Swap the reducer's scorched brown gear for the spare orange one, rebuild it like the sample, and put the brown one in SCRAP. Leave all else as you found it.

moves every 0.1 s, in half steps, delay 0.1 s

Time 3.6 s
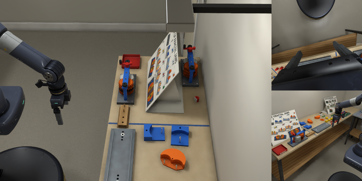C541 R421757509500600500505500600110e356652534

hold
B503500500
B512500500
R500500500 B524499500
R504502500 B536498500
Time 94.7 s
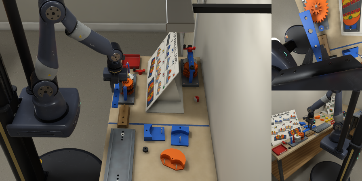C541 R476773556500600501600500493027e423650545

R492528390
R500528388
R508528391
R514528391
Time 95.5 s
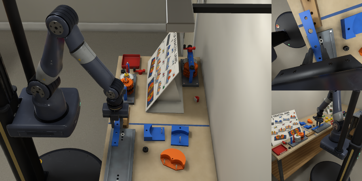C541 R479785507499600501600501493027e437656523

R516542415
R512554443
R506546474
R501528492
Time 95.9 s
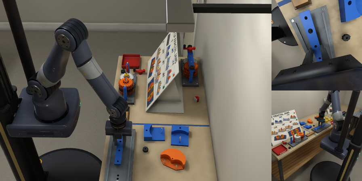C541 R481794494499600501600501492027e444661515

R500516500
R500510500
R500506500
hold
hold
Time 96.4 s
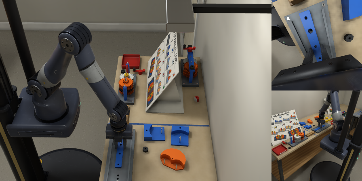C541 R481797493499600500600501492027e447664512

R500500500
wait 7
R498500500500500500515
R498500500500500500511
hold
R500498500
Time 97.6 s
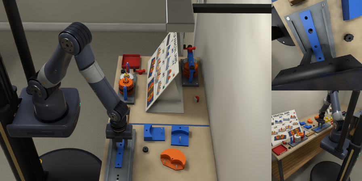C541 R481797493499600500600501492038e447664513

R500494500
R500476500
R500456506
R500442524
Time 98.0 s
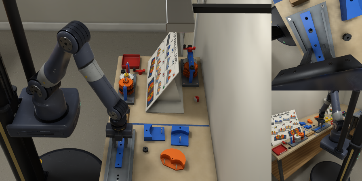C541 R481792494500600500600500492038e444661515

R501444548
R503458578
R505470602
R506476610
